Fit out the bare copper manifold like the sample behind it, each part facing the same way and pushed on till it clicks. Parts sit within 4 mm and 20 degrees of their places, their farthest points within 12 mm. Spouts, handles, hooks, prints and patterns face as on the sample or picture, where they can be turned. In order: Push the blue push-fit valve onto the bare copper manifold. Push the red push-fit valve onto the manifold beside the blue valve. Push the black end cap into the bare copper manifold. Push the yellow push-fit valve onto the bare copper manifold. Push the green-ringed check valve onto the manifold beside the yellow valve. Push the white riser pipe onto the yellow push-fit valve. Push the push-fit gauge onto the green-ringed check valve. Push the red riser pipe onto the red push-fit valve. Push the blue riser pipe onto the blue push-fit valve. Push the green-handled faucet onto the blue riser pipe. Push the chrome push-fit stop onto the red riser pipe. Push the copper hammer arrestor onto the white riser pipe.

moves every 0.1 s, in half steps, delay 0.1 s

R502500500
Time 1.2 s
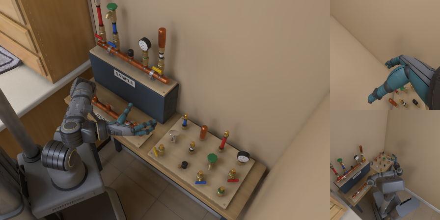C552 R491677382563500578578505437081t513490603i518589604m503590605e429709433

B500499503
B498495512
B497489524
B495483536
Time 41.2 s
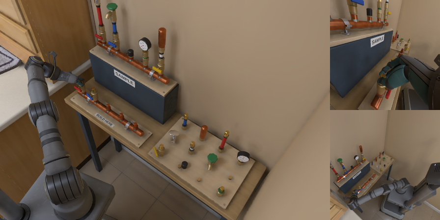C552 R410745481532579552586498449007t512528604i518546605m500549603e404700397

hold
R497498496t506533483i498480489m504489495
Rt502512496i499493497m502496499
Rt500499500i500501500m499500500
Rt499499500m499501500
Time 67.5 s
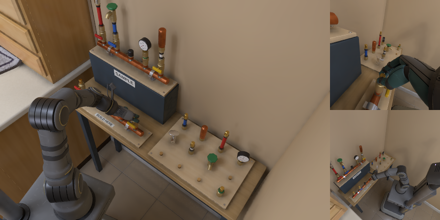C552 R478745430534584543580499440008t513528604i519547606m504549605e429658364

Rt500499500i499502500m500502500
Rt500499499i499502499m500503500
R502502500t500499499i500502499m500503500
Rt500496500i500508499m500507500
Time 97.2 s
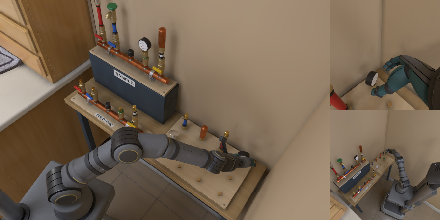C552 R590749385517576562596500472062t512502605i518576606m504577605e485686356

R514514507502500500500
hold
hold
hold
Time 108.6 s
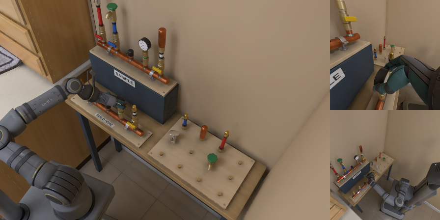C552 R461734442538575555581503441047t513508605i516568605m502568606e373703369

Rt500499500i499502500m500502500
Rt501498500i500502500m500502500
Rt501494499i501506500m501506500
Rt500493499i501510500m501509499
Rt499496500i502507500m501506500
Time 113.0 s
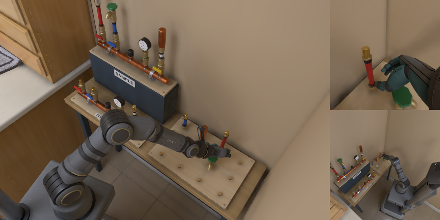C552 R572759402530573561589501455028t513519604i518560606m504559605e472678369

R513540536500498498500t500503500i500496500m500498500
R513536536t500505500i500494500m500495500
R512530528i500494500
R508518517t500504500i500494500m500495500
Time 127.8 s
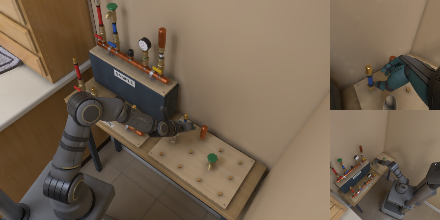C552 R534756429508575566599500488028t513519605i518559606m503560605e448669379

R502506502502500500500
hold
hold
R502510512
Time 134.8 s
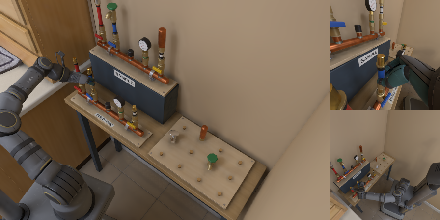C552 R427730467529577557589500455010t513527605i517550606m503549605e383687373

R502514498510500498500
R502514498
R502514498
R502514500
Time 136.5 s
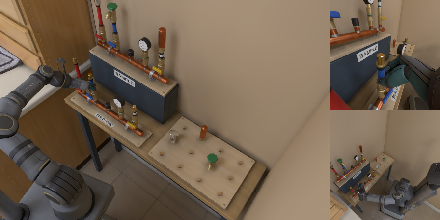C552 R427738467530573561589501455009t514527605i518550606m503549605e380691372

R503518504t506543472i497469482m501486492
R503522504m501485492
R503524505
R503528505
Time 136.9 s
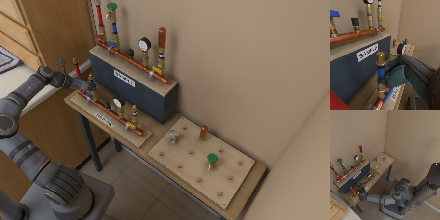C552 R427738467530573562589501455008t514529604i519550606m503549605e380691372

R503528505
R503532504
R503534504
R503502504498500500500
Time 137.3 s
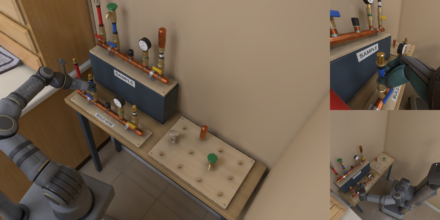C552 R427738467530572562590501456008t515528604i519548606m502549604e380692373

hold
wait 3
R503504504500500502500
R503502504
R503498504498500502500
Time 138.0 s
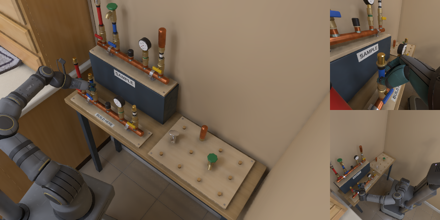C552 R427738468530573561589500455008t514529604i519549606m502549604e380691372

R505496503
R504496501
R504496501
hold
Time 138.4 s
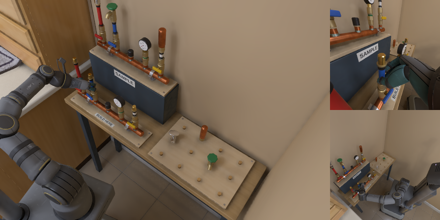C552 R427738468530574561589501455008t513529604i518549606m501549605e380691373

hold
R502498502t504528487i498480491m502491496
R502500502t501505499i500496499m500498500
Rt500499500i500501500m500501500
Rt500499500i500501500m500502500
Rt500499499i500501499m500503499
Rt500498500i500502500m500503500
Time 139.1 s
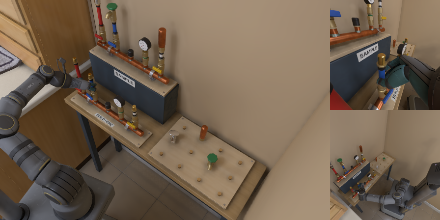C552 R427738468530574561589501455012t513526605i519551606m501551605e380691372

Rt500494499i500507499m500507500
Rt500496500i499506500m501505501
Rt500498500i499503499m501503500
R502498500t500499500i499502500m501502500
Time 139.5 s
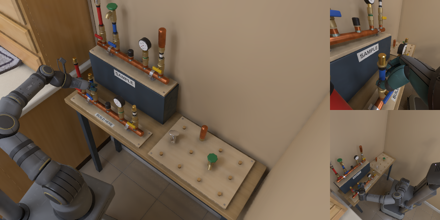C552 R427738468530573561589501455022t513522604i518557606m502556605e380691373

R497482486t500494500i500506500m501507500
R493460467t500489500i500511500m501511500
R516440450
R550426443
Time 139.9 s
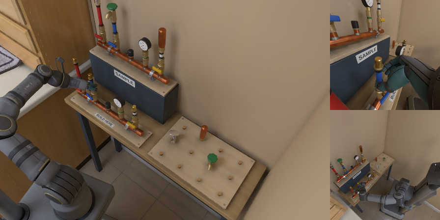C552 R426732463530573561590501456040t513513604i518566605m503566605e379687368

R584428442500502500500
R603436442
R611450443
R617458441500502500500
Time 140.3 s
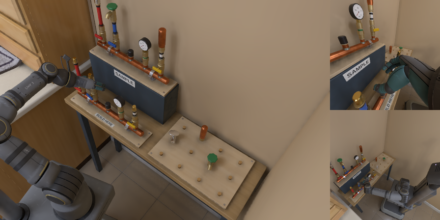C552 R442721453530573561589501455044t513511604i518568605m503568605e383677360

R620468439
R620476437
R621486434500502498500
R621492434
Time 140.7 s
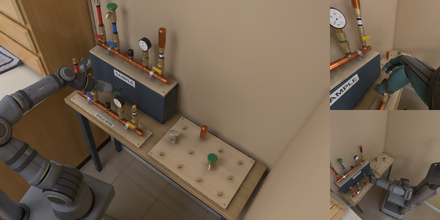C552 R460716444530573561589501455044t513511604i518568605m503568605e387671356

R621498434500504498500e534472495
R619504433e537472501
R619512431e540472506
R618516429502502500500
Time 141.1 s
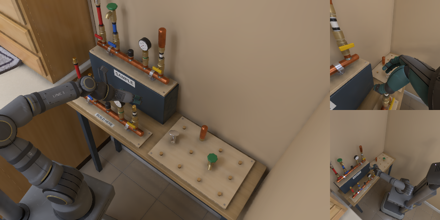C552 R481716432531573560589501454044t513511604i518568605m503568605e393666355

R616522429
R614528430
R612534430500502500500
R610538429
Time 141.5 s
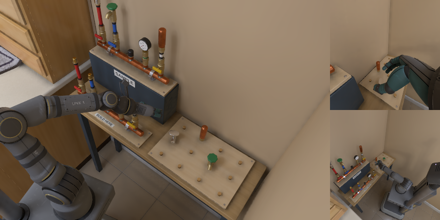C552 R501720419532573561588501453044t513511604i518568605m503568605e401662358

R610544429500502498500
R608548427
R604552430500502498500
R600556431
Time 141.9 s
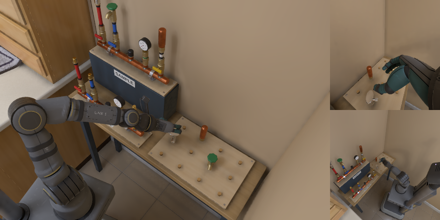C552 R519728407532573560588500453044t513511604i518568605m503568605e414659364

R600562429500504500500e605510542
R598568429e609520543
R596574429e610534547
R590580433
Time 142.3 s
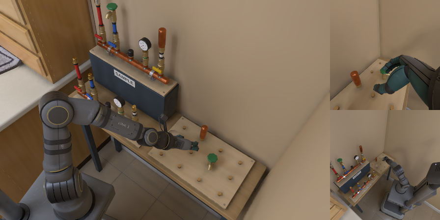C552 R538741393533573560587500451044t513511604i518568605m503568605e436662373

R587586435500502500500
R582590440
R568586455
R554576473
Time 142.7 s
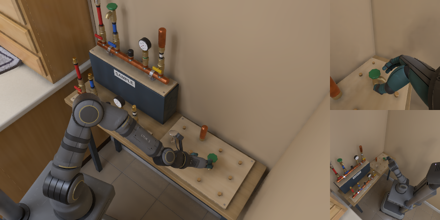C552 R551754384534573560587500451044t513511604i518568605m503568605e451669379

R534550489
R518526496
hold
hold
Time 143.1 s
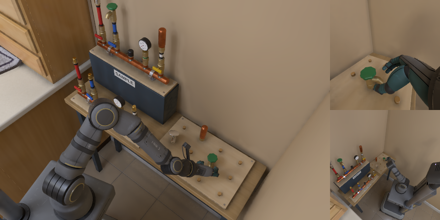C552 R557762382534573560587500451044t513511604i518568605m503568605e461679382

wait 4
R498498500
hold
hold
hold
R504510511
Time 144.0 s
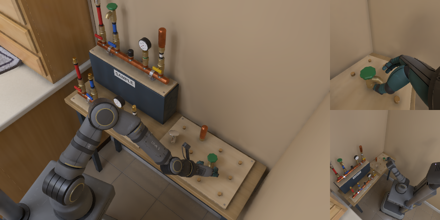C552 R557762382534573560587500451044t513511604i518568605m503568605e460679382

R511518524e504524518
R518528537e507534523
R521532543502502500500t500503500i500497500m500498500e509538525
R518530539t500506500i500495500m500495500e510534518
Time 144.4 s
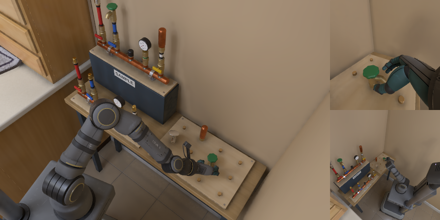C552 R558764385534573560587500451044t513511604i518568605m503568605e461682385

R514524530i500495500e509528514
R509514516500500500500t500505500i500495500m500495500e506516507
R506506507t500504500i500495500m500496500e503508504
Rt500503500i500495500m500496500e500502502
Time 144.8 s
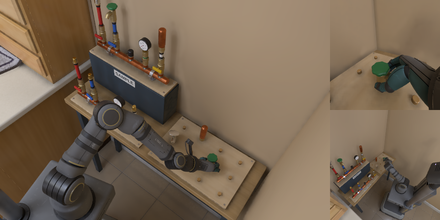C552 R561769391534572560587500450033t513517604i518562605m503562605e463687387

Rt500503500i500495500m500496500
Rt500504500i500495500m500496500
Ri500495500m500496500
Rt500504500i501500500m500496500
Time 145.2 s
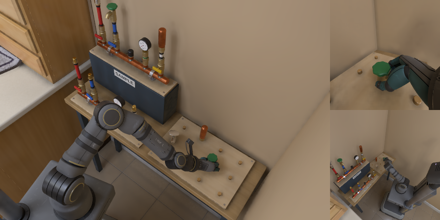C552 R561769391534572560587500450025t513520604i518557605m503558605e463687387

Rt500499500i500501500m500496500
Rt499500500i500499500m500500501
Rt500506499i499494499m500499500
Rt501510498i499492498m500498499
Rt501508498
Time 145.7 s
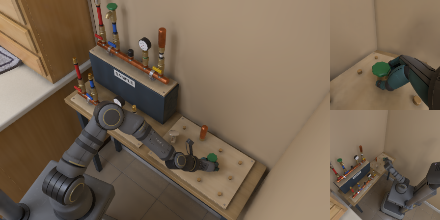C552 R561769391534572560587500450021t513522604i517555606m503555605e463687387

Rt501509498i500493498m500497499
hold
hold
R500478500
R496454503
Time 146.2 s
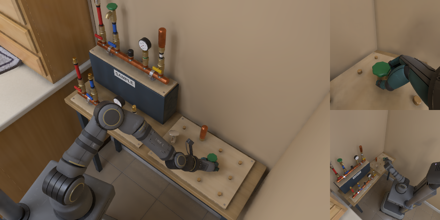C552 R561769391534572560587500450020t513522604i518554605m503555605e463686387

R483424518500502500500t501510498
R466408533498504500500t501511497i500492498
R443406550498504502500t501512496i499491497m500497498
R425416564498506502500t501513496
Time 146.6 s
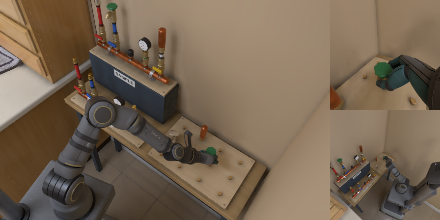C552 R558756394535572559586500449019t512523604i518554605m503555605e458678384

R412428571498506502500t502514496i499489497m500495498
R403436577498508500500i500490497
R399442576498508500500
R397446576498508500500
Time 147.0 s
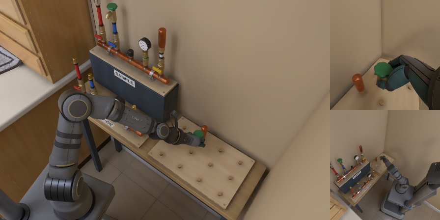C552 R543744407537573557584500445019t512523604i518554605m503554605e440669382

R395450575498508502500e397494486
R395452575498508502500e406496478
R392454573498510500500e413498475
R392454571498510500500e421502475
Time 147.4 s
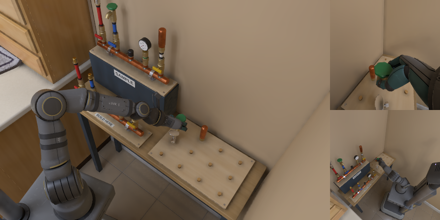C552 R525736419539575554581501441019t512523604i518554605m503554605e422667380

R390456571498510500500
R388456570498508500500
R387458568498508502500
R387458566498508502500
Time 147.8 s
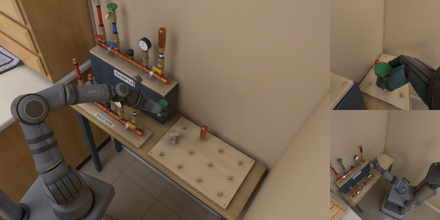C552 R505728431541575551577500437019t512523604i518554605m503554605e409668376

R385460566498510502500
R385460566498510500500
R383462565498510500500
R382462563498508500500e479518506
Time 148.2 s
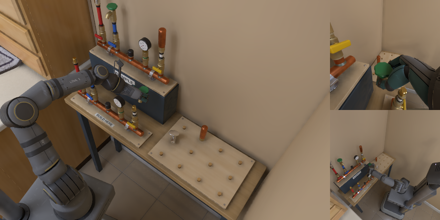C552 R483720444544576547573500432019t512523604i518554605m503554605e399671374

R382464561498508502500
R381464559498508502500
R381466557498508502500
R379468555498508502500
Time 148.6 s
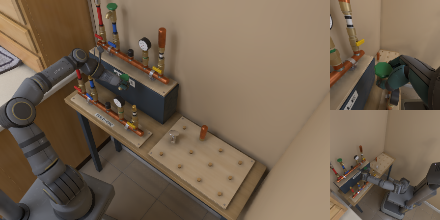C552 R465715453545577545570500428019t512523604i518554605m503554605e397674375

R378470553498506502500
R378472551498506502500i499490497m501496499
R379478547498506502500
R386486542498506500500
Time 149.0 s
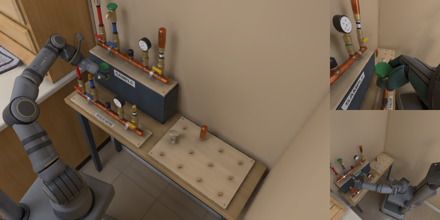C552 R441709463546578542566500425019t512523604i518554605m503554605e397683384

R408500531
R433512522
R464514512500500502500
hold
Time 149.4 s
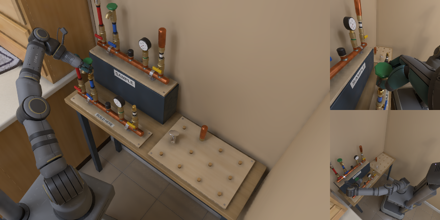C552 R428709467547578540565500424019t512523604i518554605m504554605e400690391

hold
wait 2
R502498500
hold
R504502501493500506500
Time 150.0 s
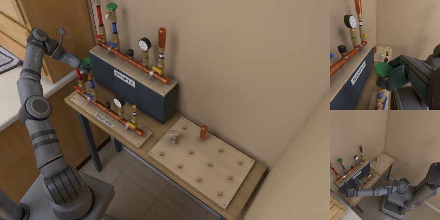C552 R426710468547579540565500424019t512523604i518554605m504554605e401692392

R506506501486500509500
R506510501486500509500
R506512501
R502512500
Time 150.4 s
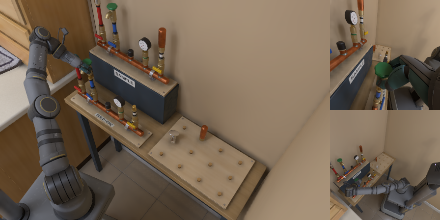C552 R427712468543583535565498424019t512523604i518554605m504554605e406695397

R502512498
R502512498
R502512498
R502514498
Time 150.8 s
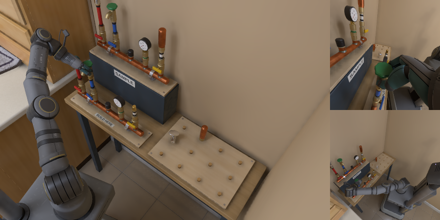C552 R427714468543583534565498424019t512523604i518554605m504554605e405695396

R502512500
R502512500
R502510500
R502510498
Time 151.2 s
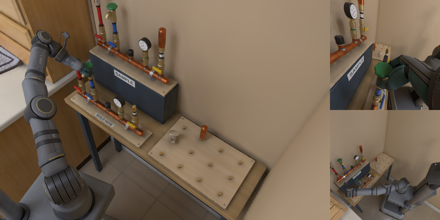C552 R427717468543583535565498424019t512523604i518554605m504554605e403695395

R502506498
R502506500
hold
hold
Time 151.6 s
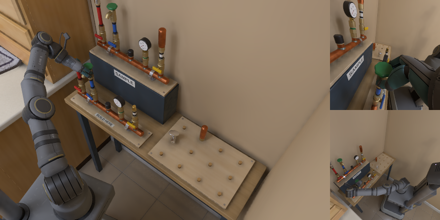C552 R427717468543583535565498424019t513523604i518554605m504554605e402694394

R502506502t502524492i499483494m500494498
R502512502t504537482i499474488m500489496
R502516500t506543475i499470484m500486494
R502520500
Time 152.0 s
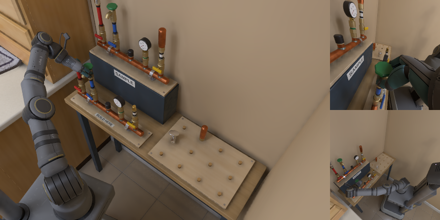C552 R427718468543583535565498424017t514524604i517553605m503553605e401694394

R502524502t505542475i499469483
R503526504i499470484m501485493
R503528504
R503530504
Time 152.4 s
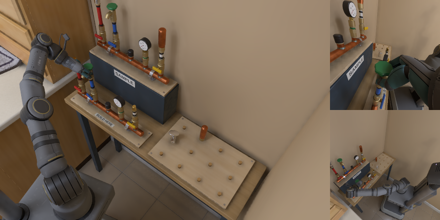C552 R427718467544582536565498424017t516524604i518553605m503553605e401694393

R503532504
R503500504498500502500
hold
hold
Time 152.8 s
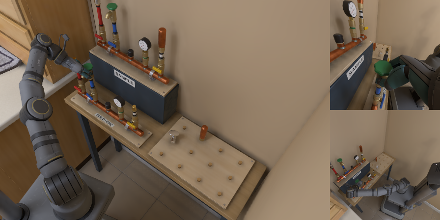C552 R426718467544583536566498424017t516524604i519553605m503553605e400694393

hold
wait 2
R504498501
R504494501
hold
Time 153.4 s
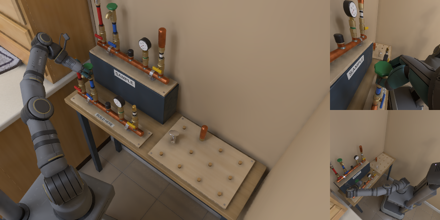C552 R427718468543583535565498424017t515524604i518553605m503553605e401694394

R504494499
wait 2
R504498499500500500500t504533484i499476490m501488495
R504500499t501512496i499491497m501496498
Rt500499500i501500500m500501500
Ri502501500m500502500
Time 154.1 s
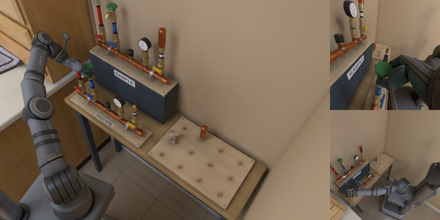C552 R427718468543583535565498424018t514524604i516554606m502554605e402694394

Rt501499500i501502500m500503500
Rt501499500i500502500m500503500
R502500500t500495500i500505500m500505500
Rt499495500m501504500
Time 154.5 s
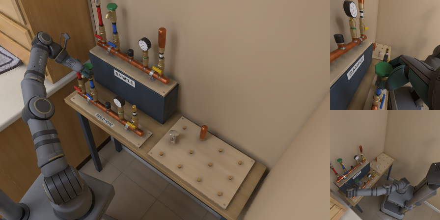C552 R427718468543583535565498424023t514521604i518556606m502556605e402694394

Rt499497500
R499496496t499499500i500502500m501502500
R485484485t499494500i500507500m501507500
R473464467m500507500
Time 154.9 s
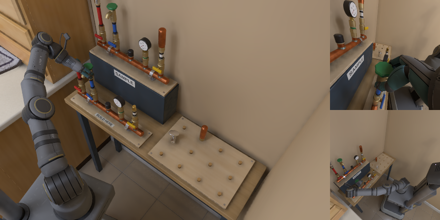C552 R427718468543583535565498424031t514517604i518561606m503560605e402694394

R479438447502494500500
R500420431502488500500t500499500i500501500m500501500
R535420419502480500500
R567430419502478498500
